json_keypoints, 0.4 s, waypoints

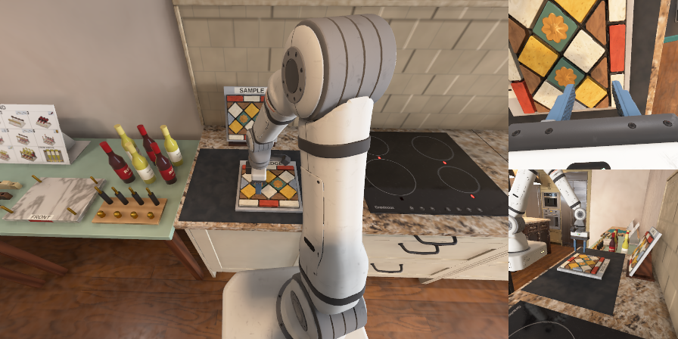R 460 90 997, 0 0 -100, -99 11 0, 52. Base. Camera 2 144 1603, 66 -5 -75, -8 -100 0
{"arm": {"points": [459.3, 89.9, 1117.1, 495.6, 86.1, 997.3, 424.1, 94.3, 996.9]}, "base": [0.0, 0.0, 0.000]}

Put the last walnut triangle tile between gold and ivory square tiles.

{"arm": {"points": [493.1, 99.6, 1196.8, 555.1, 92.0, 1076.7, 430.5, 106.4, 1076.9]}}
